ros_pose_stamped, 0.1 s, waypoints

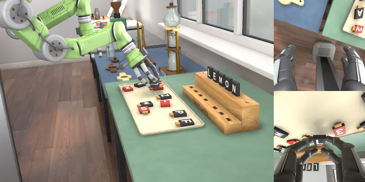R 518 -154 64, 45 -35 -82, 62 79 0, 31, tips 19 -23 147, 18 25 147, -18 11 144, -18 -13 144. L 346 169 147, 6 -5 -100, 10 -99 5, 126, tips 18 74 147, 18 -74 147, -18 -74 147, -18 74 147. Base. Camera -14 -1406 460, 33 89 -31, 93 -36 -8
right_pose: {position: {x: 0.5184, y: -0.1539, z: 0.0640}, orientation: {x: 0.312, y: 0.902, z: -0.095, w: 0.282}}
right_gripper: {position: 0.0312}
right_thumb: {thumb_x: 0.0186, thumb_y: -0.0226, thumb_z: 0.1472}
right_index: {index_x: 0.0184, index_y: 0.0247, index_z: 0.1469}
right_middle: {middle_x: -0.0184, middle_y: 0.0112, middle_z: 0.1443}
right_ring: {ring_x: -0.0184, ring_y: -0.0129, ring_z: 0.1443}
left_pose: {position: {x: 0.3461, y: 0.1695, z: 0.1468}, orientation: {x: 0.998, y: 0.049, z: 0.028, w: 0.025}}
left_gripper: {position: 0.1261}
left_thumb: {thumb_x: 0.0184, thumb_y: 0.0740, thumb_z: 0.1466}
left_index: {index_x: 0.0184, index_y: -0.0741, index_z: 0.1465}
left_middle: {middle_x: -0.0184, middle_y: -0.0741, middle_z: 0.1465}
left_ring: {ring_x: -0.0184, ring_y: 0.0741, ring_z: 0.1465}
base: {forward: 0.0000, left: 0.0000, turn_left: 0.000}

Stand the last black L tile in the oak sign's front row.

right_pose: {position: {x: 0.5198, y: -0.1546, z: 0.0679}, orientation: {x: 0.344, y: 0.891, z: -0.078, w: 0.286}}
right_gripper: {position: 0.0164}
right_thumb: {thumb_x: 0.0186, thumb_y: -0.0139, thumb_z: 0.1448}
right_index: {index_x: 0.0184, index_y: 0.0125, index_z: 0.1438}
right_middle: {middle_x: -0.0184, middle_y: 0.0115, middle_z: 0.1445}
right_ring: {ring_x: -0.0184, ring_y: -0.0133, ring_z: 0.1445}
left_pose: {position: {x: 0.3458, y: 0.1694, z: 0.1470}, orientation: {x: 0.998, y: 0.049, z: 0.028, w: 0.026}}
base: {forward: -0.0001, left: 0.0004, turn_left: 0.000}
